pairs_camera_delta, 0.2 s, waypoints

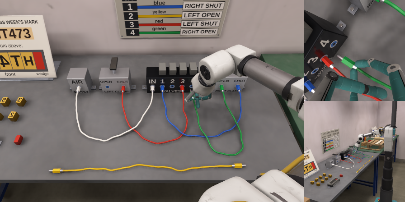R 175 -16 894, -3 28 96, 12 95 -28, 35, tips 0 53 154, 8 3 200, -9 4 199. Base. Camera 1594, -2 -63 -78

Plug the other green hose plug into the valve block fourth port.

position x=+3 y=-4 z=+10 rotation rx=+0.3 ry=+4.4 rz=+4.8 grip=-15 thumb thumb_x=+0 thumb_y=+0 thumb_z=+0 index index_x=-12 index_y=-2 index_z=-4 middle middle_x=+11 middle_y=-2 middle_z=-4 | base forward=+0 left=+0 turn_left=+0.0
